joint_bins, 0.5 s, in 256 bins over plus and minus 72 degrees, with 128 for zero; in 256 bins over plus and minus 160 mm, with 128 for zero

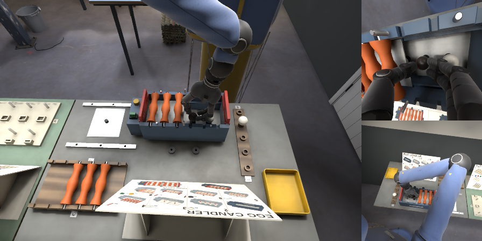R joints 111 6 -119 125 -72 5 107, 541 -10 904, 8 -26 -96, -9 96 -27, 23, tips 0 -23 176, 15 22 178, -15 22 178. Torso joints 692. Base. Camera 1013 113 1570, -52 -20 -83, -34 94 -2

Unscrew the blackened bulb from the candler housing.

122 144 133 130 133 125 212 38 128 128 128 128 128 128 128 128 128 129 128 128 128
